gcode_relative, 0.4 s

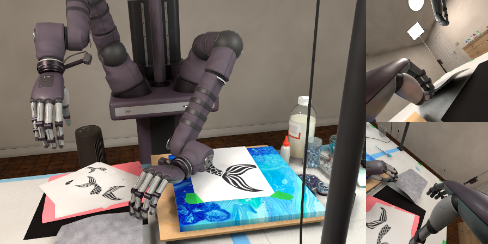R 628 -301 226, 0 0 -100, 100 0 0, 114, tips 15 -24 137, 21 109 141, 4 109 141, -13 110 136, -28 111 118. L 769 -132 58, 56 -57 -60, -42 42 -80, 0, tips 14 -34 140, 22 -45 142, 4 -43 141, -13 -42 136, -27 -45 121. Camera 1434 -99 549, -92 12 -37, 15 99 -4

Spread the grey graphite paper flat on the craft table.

T2 G91 G1 X-1.1 Y0.5 Z1.4 A0.0 B0.0 C0.0 S16.4
T2 M100 (thumb) -0.6 22.1 2.6
T2 M100 (index) 0.0 -19.2 2.4
T2 M100 (middle) -0.3 -20.6 1.2
T2 M100 (ring) -1.0 -18.6 1.0
T2 M100 (little) -1.0 -20.5 1.0
